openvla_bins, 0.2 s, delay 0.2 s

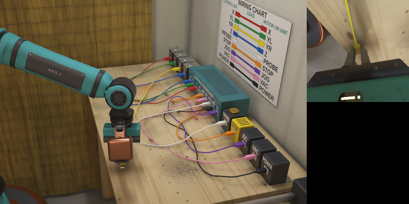R -97 185 1164, -1 94 34, 100 0 2, 16. Camera 1587, 0 -88 -48

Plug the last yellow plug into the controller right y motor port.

147 104 157 128 93 109 0
